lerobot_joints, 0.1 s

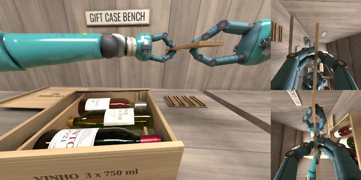R joints 30 56 -12 110 129 -41 120, 480 -137 280, 34 94 0, 0 0 -100, 2, tips 0 -10 145, 12 10 146, -12 10 146. L joints 71 37 -54 84 -46 16 -64, 592 -100 281, 35 -94 -2, -1 -2 100, 2, tips 0 10 145, 12 -9 147, -12 -9 146. Torso joints 480. Base. Head 5 21. Camera 201 7 255, 93 7 -35, 8 -100 0
{"right_j1.pos": 29.8, "right_j2.pos": 55.9, "right_j3.pos": -12.1, "right_j4.pos": 109.6, "right_j5.pos": 129.0, "right_j6.pos": -40.8, "right_j7.pos": 120.1, "right_grip.pos": 2, "right_thumb_x.pos": 0.0, "right_thumb_y.pos": -9.7, "right_thumb_z.pos": 144.8, "right_index_x.pos": 11.5, "right_index_y.pos": 9.7, "right_index_z.pos": 146.4, "right_middle_x.pos": -11.5, "right_middle_y.pos": 10.1, "right_middle_z.pos": 145.9, "left_j1.pos": 70.6, "left_j2.pos": 36.8, "left_j3.pos": -54.0, "left_j4.pos": 83.5, "left_j5.pos": -46.4, "left_j6.pos": 16.3, "left_j7.pos": -64.4, "left_grip.pos": 2, "left_thumb_x.pos": 0.0, "left_thumb_y.pos": 10.5, "left_thumb_z.pos": 145.2, "left_index_x.pos": 11.5, "left_index_y.pos": -8.9, "left_index_z.pos": 146.8, "left_middle_x.pos": -11.5, "left_middle_y.pos": -9.1, "left_middle_z.pos": 146.0, "t1.pos": 480.3, "forward.pos": 0.0, "left.pos": 0.0, "turn_left.pos": 0.0, "pan.pos": 4.5, "tilt.pos": 20.5}

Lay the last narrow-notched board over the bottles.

{"right_j1.pos": 29.7, "right_j2.pos": 55.9, "right_j3.pos": -12.1, "right_j4.pos": 109.6, "right_j5.pos": 129.1, "right_j6.pos": -40.8, "right_j7.pos": 120.0, "right_grip.pos": 0, "right_thumb_x.pos": 0.0, "right_thumb_y.pos": 6.6, "right_thumb_z.pos": 136.5, "right_index_x.pos": 11.5, "right_index_y.pos": -4.6, "right_index_z.pos": 140.1, "right_middle_x.pos": -11.5, "right_middle_y.pos": -1.9, "right_middle_z.pos": 140.9, "left_j1.pos": 70.6, "left_j2.pos": 36.5, "left_j3.pos": -53.8, "left_j4.pos": 83.1, "left_j5.pos": -46.4, "left_j6.pos": 16.6, "left_j7.pos": -64.6, "left_grip.pos": 0, "left_thumb_x.pos": 0.0, "left_thumb_y.pos": -7.2, "left_thumb_z.pos": 136.4, "left_index_x.pos": 11.5, "left_index_y.pos": 5.7, "left_index_z.pos": 140.0, "left_middle_x.pos": -11.5, "left_middle_y.pos": 3.4, "left_middle_z.pos": 140.5, "t1.pos": 480.3, "forward.pos": 0.1, "left.pos": 0.0, "turn_left.pos": 0.0, "pan.pos": 4.7, "tilt.pos": 20.5}
